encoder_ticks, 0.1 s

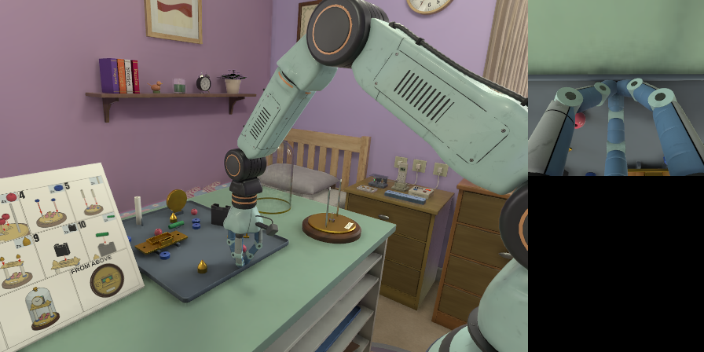R joints 1 45 94 1 36 -65, 540 -5 871, 1 1 -100, 45 89 1, 0, tips 0 -7 147, 6 5 147, -7 4 147. Torso joints 317. Base. Camera 11 486 1298, 66 -70 -27, -72 -69 3
2056,2561,3119,2056,2454,1311,0,0,-7,147,6,5,147,-7,4,147,317,0,0,2048

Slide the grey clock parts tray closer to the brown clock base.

2056,2554,3134,2056,2449,1312,2,0,6,140,-11,-6,135,11,-6,135,316,0,0,2048
